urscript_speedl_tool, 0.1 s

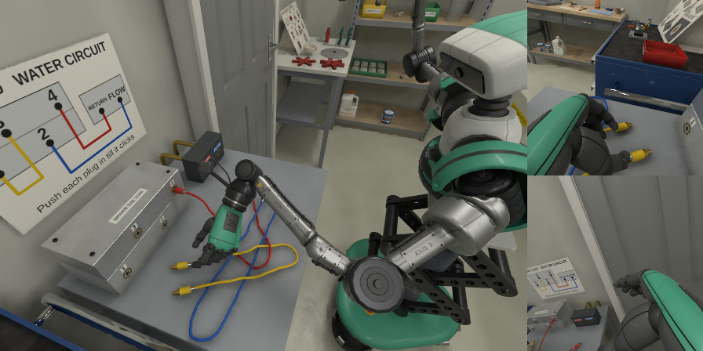R 288 132 930, -55 52 -65, -82 -18 55, 96, tips 15 -12 123, 21 106 124, 4 106 125, -13 107 122, -28 104 102. L -160 531 308, -66 74 -10, -16 0 99, 20, tips 15 -22 124, 15 -72 125, 6 -43 74, -10 -40 66, -21 -39 60. Base. Camera 603, -1 68 73, 100 1 0

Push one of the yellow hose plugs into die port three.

speedl(in_tool([0.000, 0.000, 0.000, 0.00, 0.00, 0.00]), a=5) # right
rq_move(0) # right
set_thumb([0.000, 0.000, 0.000]) # right
set_index([0.000, 0.000, 0.000]) # right
set_middle([0.000, 0.000, 0.000]) # right
set_ring([0.000, 0.000, 0.000]) # right
set_little([0.000, 0.000, 0.000]) # right
speedl(in_tool([-0.004, 0.001, 0.018, 0.00, 0.00, 0.00]), a=5) # left
rq_move(202) # left
set_thumb([0.000, 0.000, 0.000]) # left
set_index([0.000, 0.000, 0.000]) # left
set_middle([0.000, 0.000, 0.000]) # left
set_ring([0.000, 0.000, 0.000]) # left
set_little([0.000, 0.000, 0.000]) # left
set_base([0.000, 0.000, 0.00])
